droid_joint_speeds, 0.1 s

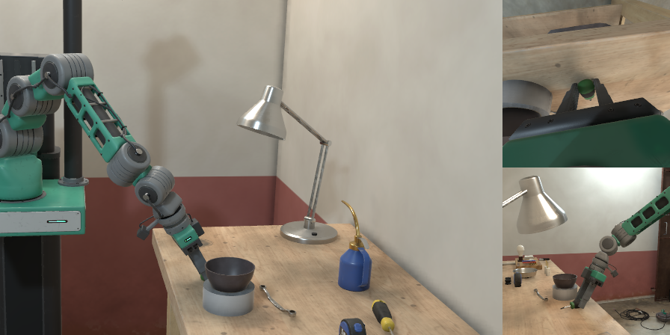R joints -35 40 11 84 -30 27 136, 456 465 18, -6 50 -87, -99 -13 -1, 35. Torso joints 511. Camera 2044 152 678, -94 24 -23, 24 97 5

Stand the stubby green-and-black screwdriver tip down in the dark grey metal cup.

[0.00, -0.02, 0.00, 0.01, 0.00, 0.01, 0.01, 1.00, 0.000]
